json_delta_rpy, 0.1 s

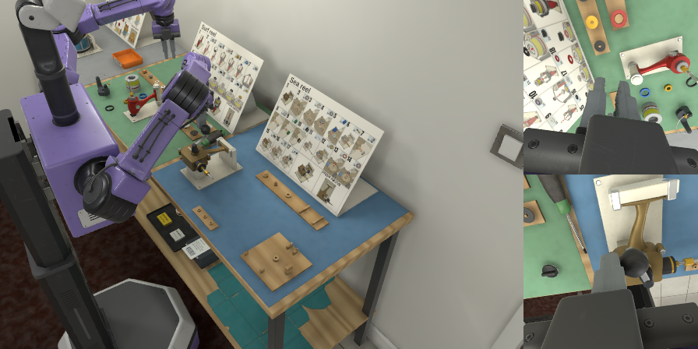R 445 99 168, -1 0 -100, 12 -99 0, 0. L 487 442 256, 0 0 -100, -94 34 -1, 15. Base. Camera -10 -1050 1043, 38 64 -67, 86 -51 0

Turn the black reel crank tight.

{"right": {"position": {"x": 2.4, "y": -3.9, "z": -0.3}}}
